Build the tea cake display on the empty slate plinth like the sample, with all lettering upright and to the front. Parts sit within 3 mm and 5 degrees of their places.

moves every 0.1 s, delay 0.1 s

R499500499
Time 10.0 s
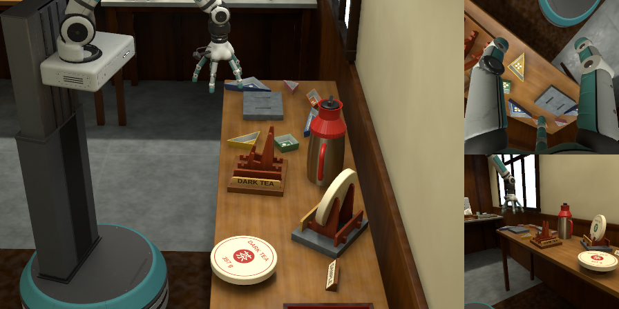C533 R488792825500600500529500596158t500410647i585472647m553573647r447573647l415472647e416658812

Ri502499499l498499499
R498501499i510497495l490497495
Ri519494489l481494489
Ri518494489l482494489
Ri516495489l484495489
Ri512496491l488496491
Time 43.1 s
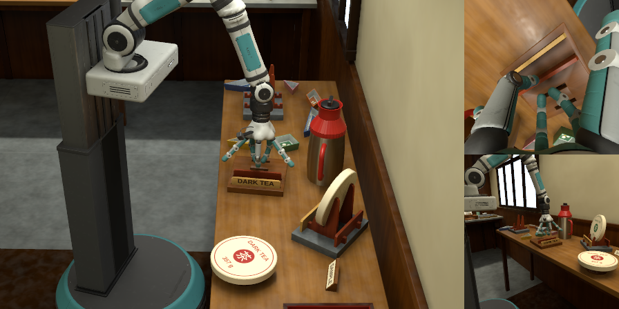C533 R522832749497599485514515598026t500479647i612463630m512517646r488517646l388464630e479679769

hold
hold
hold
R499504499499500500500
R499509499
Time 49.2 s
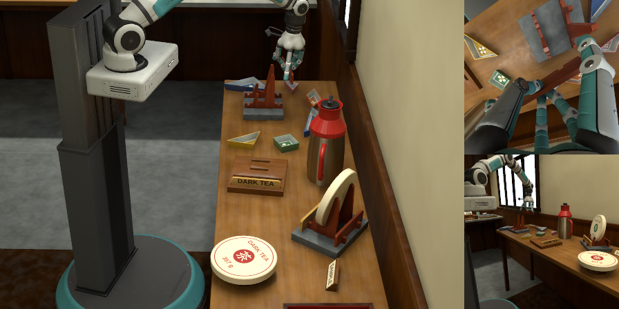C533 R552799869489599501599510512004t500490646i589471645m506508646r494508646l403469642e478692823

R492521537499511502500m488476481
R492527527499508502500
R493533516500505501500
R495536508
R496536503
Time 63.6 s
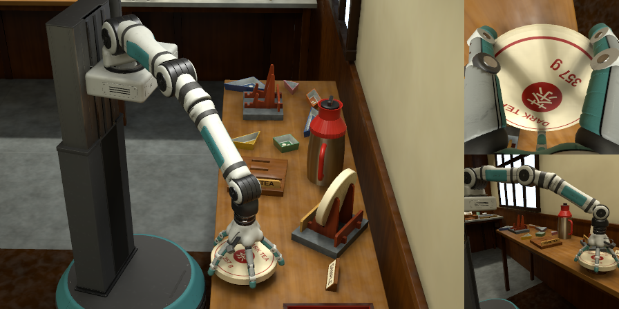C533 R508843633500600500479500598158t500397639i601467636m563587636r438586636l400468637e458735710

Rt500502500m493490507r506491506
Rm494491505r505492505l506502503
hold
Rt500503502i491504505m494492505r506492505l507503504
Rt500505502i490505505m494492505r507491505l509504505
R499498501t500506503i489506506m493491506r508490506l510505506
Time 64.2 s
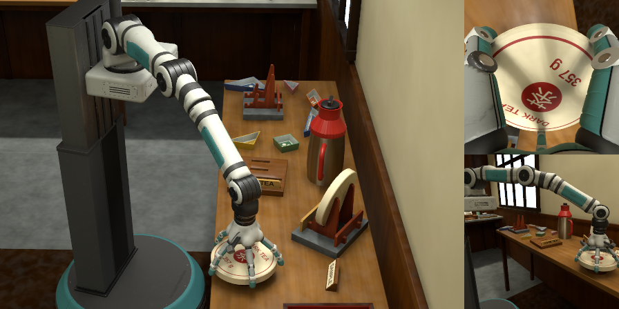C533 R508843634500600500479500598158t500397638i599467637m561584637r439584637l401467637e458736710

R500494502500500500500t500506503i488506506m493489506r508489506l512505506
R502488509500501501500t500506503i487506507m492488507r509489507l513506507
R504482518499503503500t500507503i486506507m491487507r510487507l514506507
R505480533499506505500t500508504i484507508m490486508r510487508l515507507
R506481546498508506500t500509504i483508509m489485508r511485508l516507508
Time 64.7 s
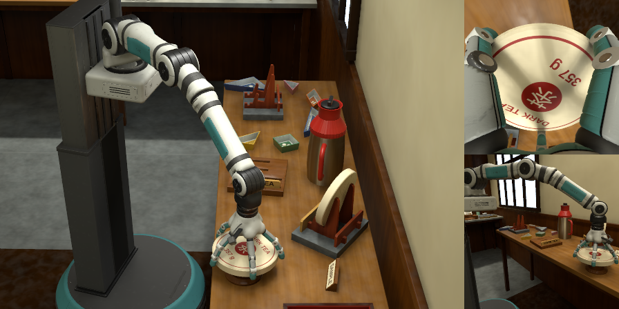C533 R509837641496600500484500599158t500398638i599467637m561583638r439583638l402468638e461722713

R506482555497509507500t500509505i482508509m488484509r512484509l517507508
R505483561496509507500t500510505i480509509m488483509r512483509l518508508
R505483564494508506500t500511505i479509509m487481509r513482509l519508509
R506483565493507505500t500512506i478509510m486480510r514481510l521509510
R506482565491506504500t500513506i477510510m485479510r515479510l522509510
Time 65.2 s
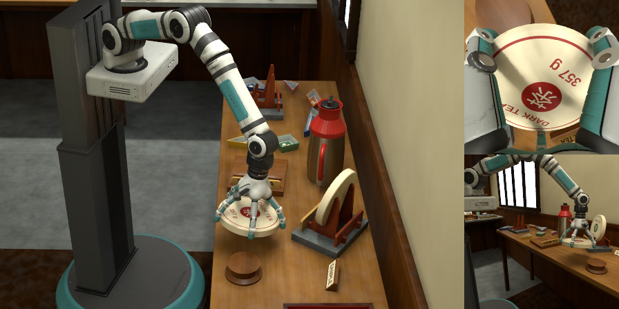C533 R513827674484598491500509600158t500399639i598468637m560583638r439583638l402468638e469695730

R506481565490505502500t500514506i476510510m485478510r516478510l524510510
R506480565490503500500t500515506i474511510m484477510r517477510l525510510
R505481564489502499500i473511511m483475511r518476511l526511511
R505481563489501497500t500516507i472512511m482474511r519475511l528511511
R506480563489500495500t500517507i471512511m482473511r519474511l529511511
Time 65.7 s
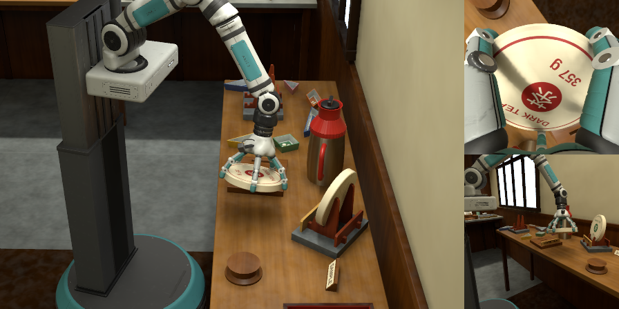C533 R517817710484594471505530595158t500399639i597468638m560583638r440582638l403468638e472677755

R506480563489499493500t500518507i469512511m481472511r520472511l530512511
R505481562489499491500t500519507i468513511m480471511r521471511l531512511
R504482562490498490500t500520507i466513511m479470511r522470511l533513511
R504482562492496488500t500521508i465514512m478469512r523469512l534513512
R504483561493495486500t500522508i464514512m478467512r523468512l535514511
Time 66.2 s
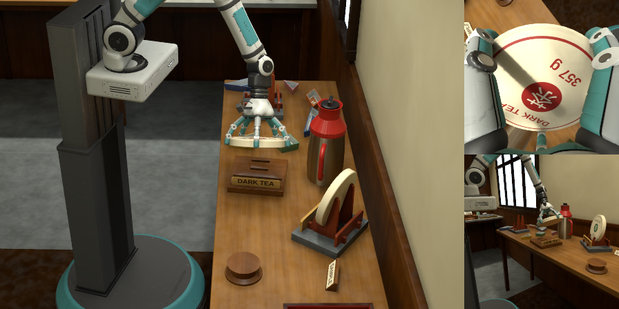C533 R520807741500588453508547588158t500400639i597468638m560582638r440582638l403469638e468667775

R504484561494495484500i463515512m477466512r524467512l536514511
R503485561495495483500
R503486561497494483500
R503487561499494482500
R503488561501494481500
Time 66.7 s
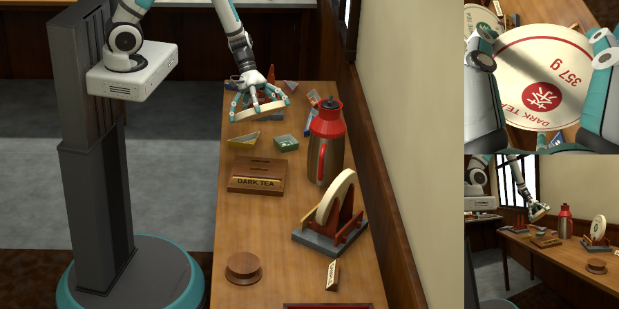C533 R524797776532578446514553584158t500400639i597468638m560582638r441582638l404469638e459660796

R503491562503494480500
R503493562505494480500
R503494563506493481500
R502496563508494481500
R501499563510494481500
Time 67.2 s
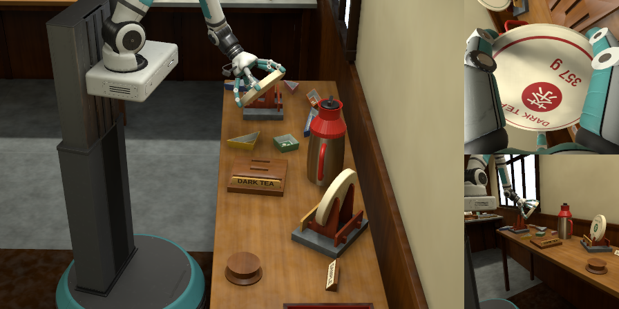C533 R528792815568561458522537590158t500400639i597468638m560582638r441582638l404469638e452662817

R501501563512494481500
R500504563513495482500
R499507562514495483500
R499511562515494484500
R499513561516495484500i463516512m476466512r523466512l535514511
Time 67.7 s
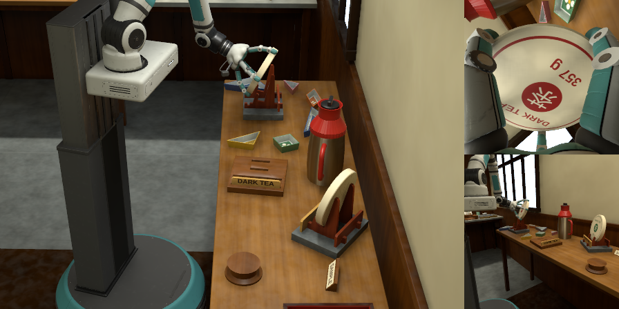C533 R529795852589541479520506598158t500400639i597468638m560582638r441582638l404469638e451674837

R499516558517495485500
R498519555517495487500
R501520545515496490500
R505519534512496492500
R510517520508497495500
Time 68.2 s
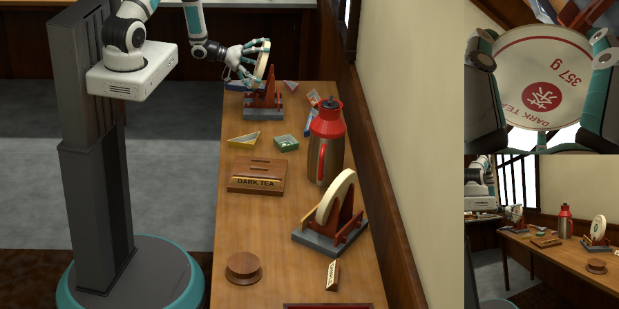C533 R529803879597525495511476596158t500400639i597468638m560582638r441582638l404469638e450691852

R513514508505499497500
R513510501
R509506499
R504502498
R501501498
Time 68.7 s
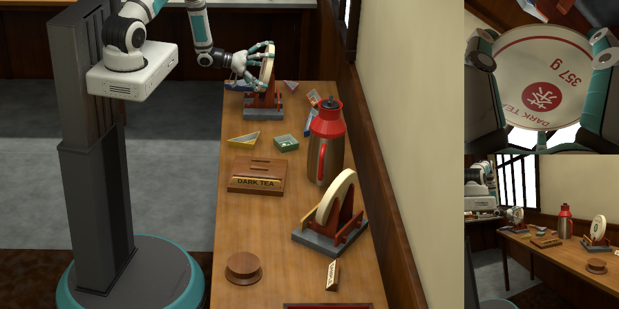C533 R535809884598521498509470595158t500400639i597468638m560582638r441582638l404469638e454701855

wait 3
Ri463517512r523465512l534514511
hold
R499500498
R499500497
hold
R499499499
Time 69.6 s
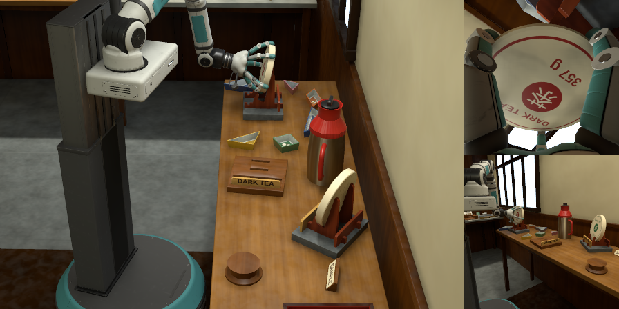C533 R535809883598521498509470595158t500400639i597468638m560582638r440582638l404469638e455701855

hold
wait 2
R500501499500499500500
R501503499
R501505499
R500507500
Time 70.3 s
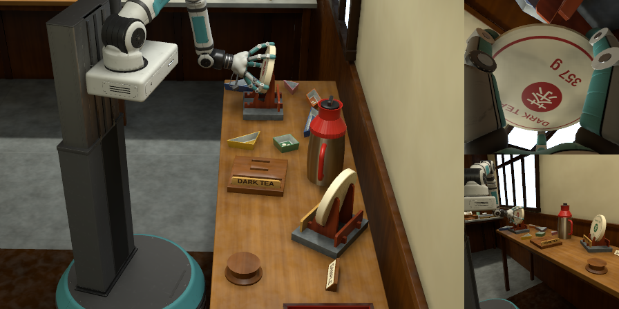C533 R535810883598521499508470595158t500400639i597468638m560582638r440582638l404469638e455702855

R498509500
R496511499
R496512499
R497511499
R497509499500499500500t501522508i463516512m476465512l533514511
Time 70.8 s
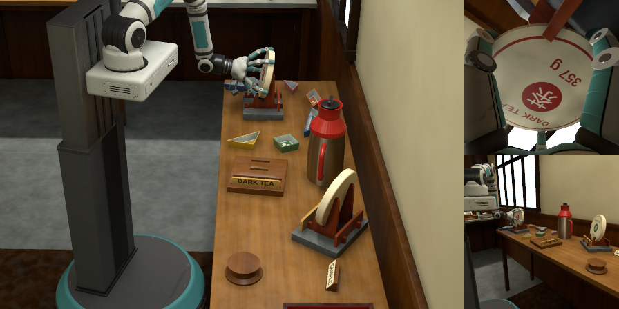C533 R534816883598521499508470595158t500400639i597469638m560582638r440582638l404469638e456707857

R498506499
R498504499
R498502499500500500500
hold
hold
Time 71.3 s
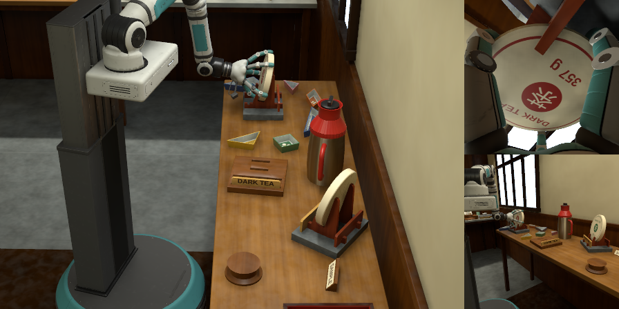C533 R534818883598521499507470595158t500398638i599467636m561584637r438584637l401468637e456709857

R499501499t501515506i474511510m483475510r517476510l523510509
Rt500504502i493503504m495493504r505493504l506503504
Rt500499500i501500500m501500500r500500501l500500501
Rr501500500l501500500
Rt500500499m500499500r501500500l501501500
R496500499t500500499i499500500m500499500r501499500l501501500
R492499499
R487497499r501498501l502500501
R482494500l502500502
R475490500r501498501
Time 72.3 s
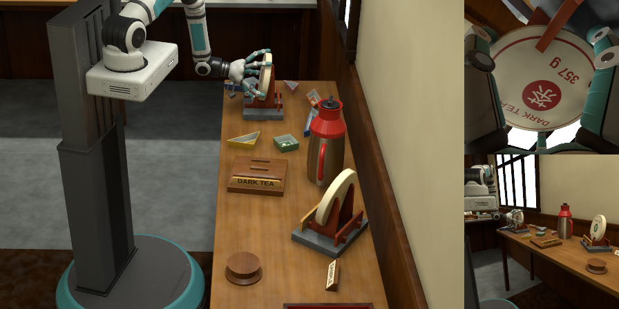C533 R530817883598521499507470595158t500397637i599467636m561584636r439584636l401468636e453707858

R471485500t500497499i501500500m500501500r499501500l499500500
R470483499t500496498i502500499m501502499r498502499l497499498
R473484499i503500499r498503499
R480489499t500498499m501502499r499502499l497499498
R488493499i502499499
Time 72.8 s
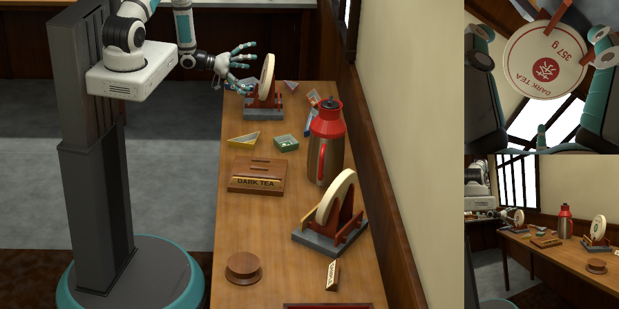C533 R516810883598521500507470595158t500394635i600467636m562585636r437586636l400467636e444699859

R495497499
Rt500499500m501501500
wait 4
Rt500501501i501500500m499499501r500500501l499500500
Rt500506504i503499499m496495504r503496504l497499499
Rt500512508i507498497m493490508r507491508l496499498
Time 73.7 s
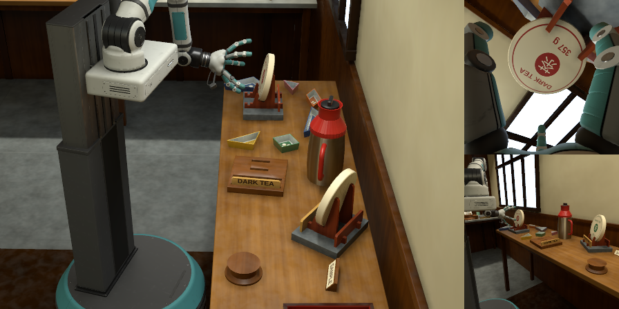C533 R513808883598521499507470595158t500393636i603466635m563587636r437587636l397467635e442697860

Rt500515510m491487510r509487510l494498497
Rt500513508m492489508r508489508l492497495
Rt500507504i503499498
Ri503499497m498497502
hold
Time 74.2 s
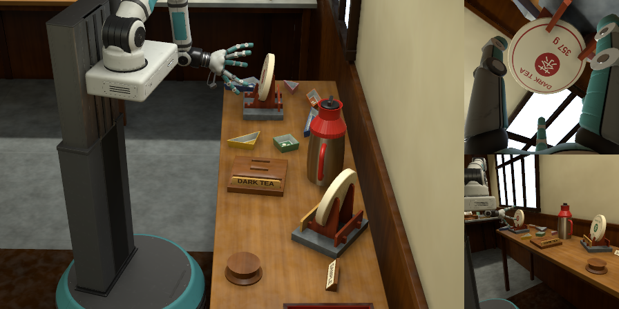C533 R513808883598521499507470595158t500410647i611464631m553573646r447573646l388463629e442697860

Rm499499500
R501499496499501501500t500504500m497496500r503497500
R504496492498501502500t500507500i501500500m495494500r505494500
R508491484496502505500t500510500m494492500r506492500
R512486474494504508500t500510500m494492500r506492500
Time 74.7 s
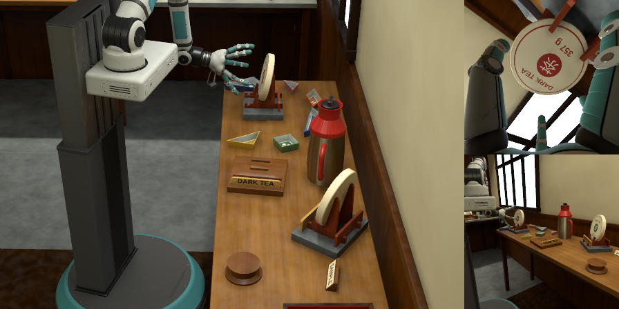C533 R514807881597523498509473596152t500415647i613463628m549568647r451568647l387463629e443693857

R515483466492505510500t500509500m494492500r506491500
R516482460490505513500t500507500m494491500r506491500
R515483456490504514500t500506500m494491500r506491500
R513485453491504515500t500506500m493491500r506491500
R511489452492504516500t500506500m493491500r507491500
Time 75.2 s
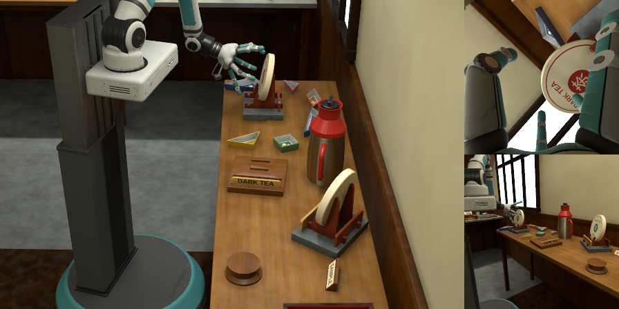C533 R522798860589543485521493598122t500429647i613463629m540555647r460555647l387463629e448674839

R509492452493503516500t500507500m493491500r507491500
R506495451494502516500t500508500m493490500r507491500
R504498450494503517500t500508500m493490500r507491500
R503502450495502517500t500509500m493490500r507490500
R501505450496502518500t500508500m493490500r507490500
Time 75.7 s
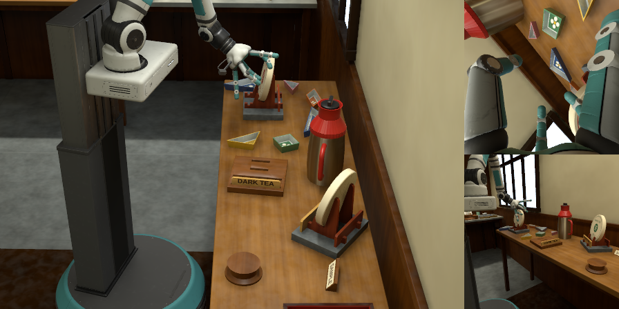C533 R526795833570566474524512596092t500440647i613463629m529541647r470542647l387463629e450661818

R499507450497502518500t500509500m493490500r507490500
R498509450499501518500t500509500m493490500r507490500
R497512451500501517500t500510500m493491500r507490500
R496514452501501516500t500511500m493491500r507490500
R495515454502501516500t500511500m493490500r507490500
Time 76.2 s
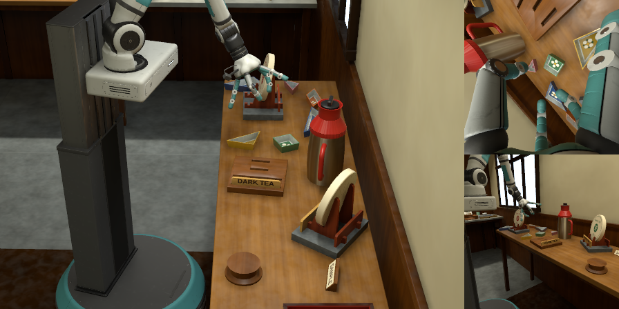C533 R525800805543585471520522595059t500454647i613463629m519527647r480527647l387463629e454658802

R495515456504501515500t500511500m494491500r507491500
R496515459505501513500t500511499m497495499r504495499
R496516460505501511500t500511499m497496499r503496499
R495517461505500510500t500512500
R496517462505500509500t500502500
